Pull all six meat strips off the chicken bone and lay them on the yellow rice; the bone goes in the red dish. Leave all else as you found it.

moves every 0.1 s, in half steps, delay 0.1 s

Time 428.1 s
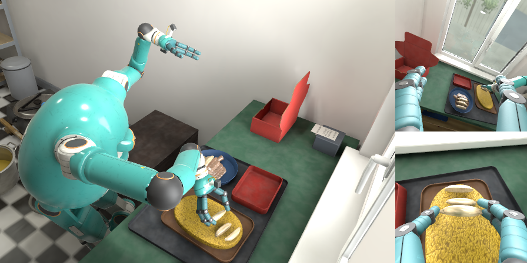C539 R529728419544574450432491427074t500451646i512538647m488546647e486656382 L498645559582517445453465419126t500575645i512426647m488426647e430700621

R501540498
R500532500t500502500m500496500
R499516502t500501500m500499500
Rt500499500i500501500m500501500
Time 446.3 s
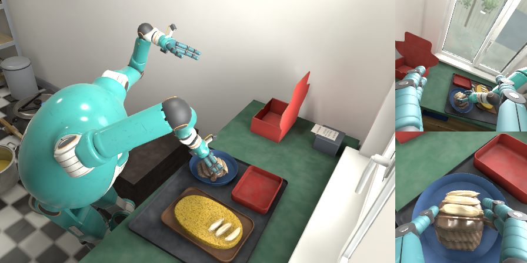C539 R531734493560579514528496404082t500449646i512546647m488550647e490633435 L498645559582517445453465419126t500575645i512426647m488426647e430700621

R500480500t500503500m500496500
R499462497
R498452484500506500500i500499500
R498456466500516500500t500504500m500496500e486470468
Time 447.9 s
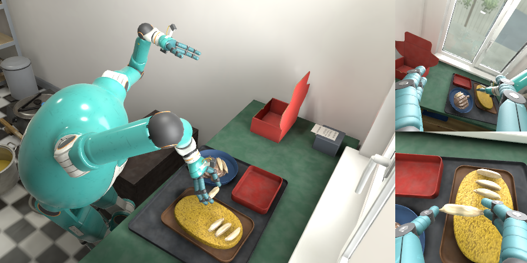C539 R525724438550579465451493413081t500450646i512545647m488550647e485627405 L498645559582517445453465419126t500575645i512426647m488426647e430700621

R494510419497536501500e497526444
R495518428497532501500e498522460
R497530453498520499500e505518485
R499544478498508499500
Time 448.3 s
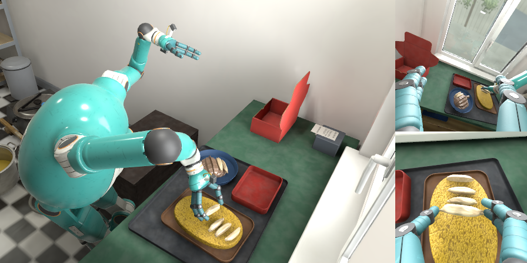C539 R523727423541579454434492426081t500450646i512545647m488550647e484631397 L498645559582517445453465419126t500575645i512426647m488426647e430700621

R501544494
R500536500t500502500i500499500
R499522502t500501500m500499500
Rt500499500i500501500m500501500
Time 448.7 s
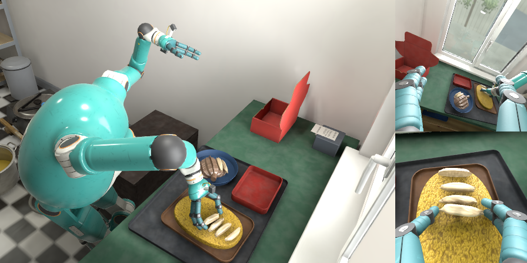C539 R523736422541578453432491427081t500450646i512545647m488550647e488637398 L498645559582517445453465419126t500575645i512426647m488426647e430700621

Rt500497500i500503500m500502500
R500502500t500496500i500505500m500503500
Rt500494500i500506500m500504500
Rt500489500i500511500m500507500
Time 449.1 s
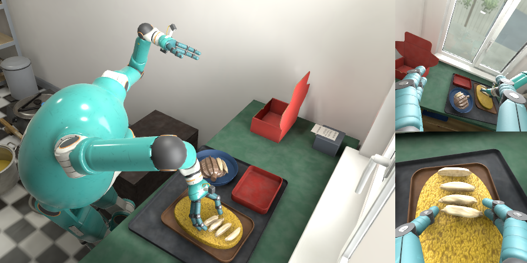C539 R523736422541578453432492427084t500449646i512548647m488553647e488638398 L498645559582517445453465419126t500575645i512426647m488426647e430700621

Rt500488500m500505500
Rt500488499
Rt500491498i500503499
hold
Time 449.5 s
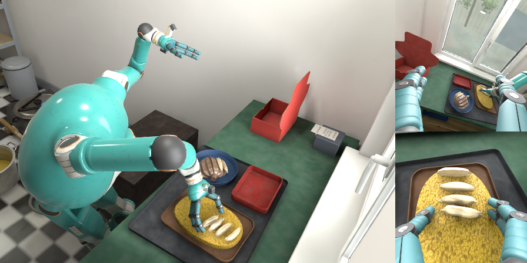C539 R523736422541578453432492427101t500440646i512557647m488558647e488637398 L498645559582517445453465419126t500575645i512426647m488426647e430700621

hold
hold
hold
R500482500t500499500
R500460504
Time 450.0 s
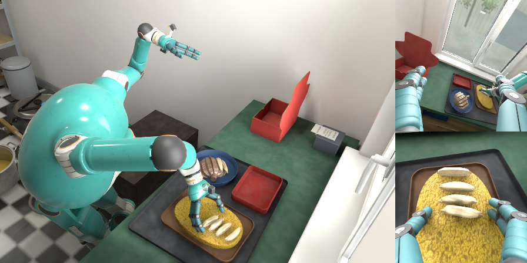C539 R523736422541578453432492427104t500437645i512558646m488558647e488638398 L498645559582517445453465419126t500575645i512426647m488426647e430700621

R503444523500492500500t500503501
R505444544500482500500t500505501e485462515
R508464565500474500500e497474531
R511484579500468500500e509490543
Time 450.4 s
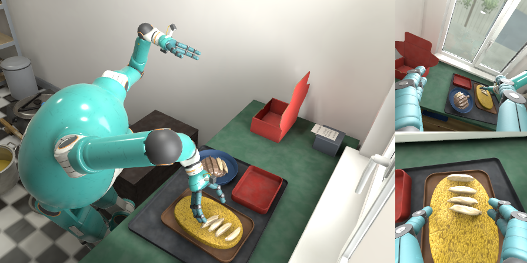C539 R524725429545579458439492421102t500439645i512558646m488558647e485630400 L498645559582517445453465419126t500575645i512426647m488426647e430700621

R512494586501464498500e513496545
R512496586501464498500i500499500
R510496585501464498500t500501500
R511494584501466498500
